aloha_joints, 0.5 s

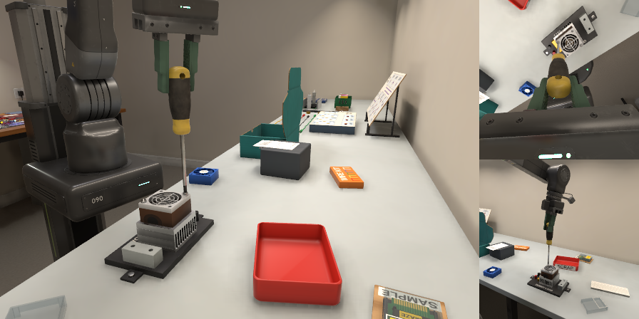R joints 1 23 83 3 85 -167, 472 -63 1065, -18 5 -98, -25 -97 0, 31. Torso joints 438. Camera 853 -383 1089, -60 75 -29, 78 63 -1
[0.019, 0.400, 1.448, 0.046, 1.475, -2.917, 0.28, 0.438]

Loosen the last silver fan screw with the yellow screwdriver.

[-0.007, 0.394, 1.412, 0.058, 1.506, -2.470, 0.20, 0.438]
